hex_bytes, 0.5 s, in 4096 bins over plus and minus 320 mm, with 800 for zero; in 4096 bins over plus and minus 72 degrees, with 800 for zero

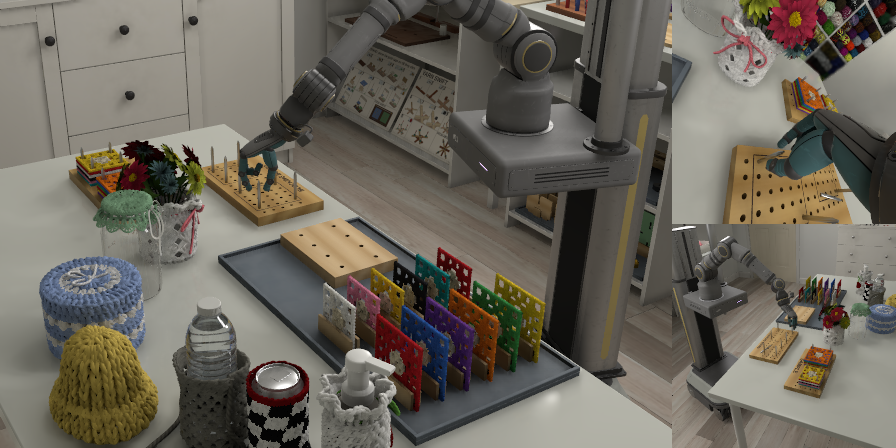R -139 760 1659, 0 100 0, -100 0 6, 11, tips 12 23 105, 13 56 106, 6 37 62. Base. Camera 828, 1 45 89, 100 -1 0

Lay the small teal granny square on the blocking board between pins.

8037FF7D6800800800DE1800800800800800800800800800800800800
